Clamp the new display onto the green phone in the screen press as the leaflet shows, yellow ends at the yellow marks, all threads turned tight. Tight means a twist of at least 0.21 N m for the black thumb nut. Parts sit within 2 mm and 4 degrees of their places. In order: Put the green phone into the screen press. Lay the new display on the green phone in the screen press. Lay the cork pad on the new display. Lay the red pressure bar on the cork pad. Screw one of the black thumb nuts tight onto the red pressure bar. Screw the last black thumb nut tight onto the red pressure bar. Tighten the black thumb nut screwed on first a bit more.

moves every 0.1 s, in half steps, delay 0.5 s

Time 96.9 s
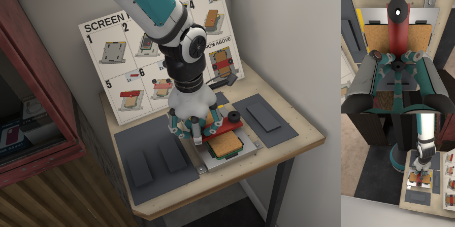C546 R492631362500600500452500412035t500475646i524492646m515521646r485520646l476492647e449484322

R499498498500392500500
R499498498500394500500
R499498498500394500500
R500496497500392500500
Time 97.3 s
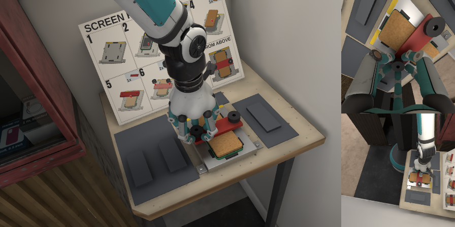C546 R492631362501600500527500404036t500474647i525492647m515521646r485521646l475492646e449484322

R500498497500392500500
R497498497500394500500
R497498497500394500500
R499498498500392500500
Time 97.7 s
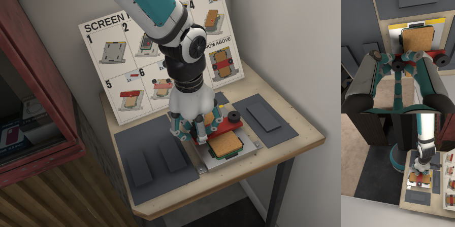C546 R492631362500600500587500451036t500474647i525492647m515521646r485521646l475492646e449484322

R499498498500392500500
R499498498500394500500
R499498496500394500500
R499498496500392500500
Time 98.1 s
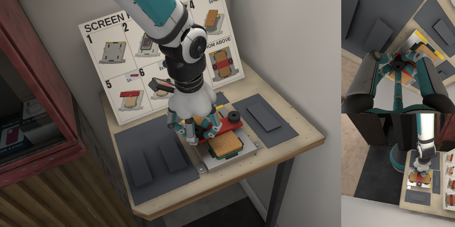C546 R492631362500600500596500528036t500474647i525492647m515521646r485521646l475492646e449484322

R499498498500392500500
R499496498500392500500
R499498498500394500500
R500498497500394500500
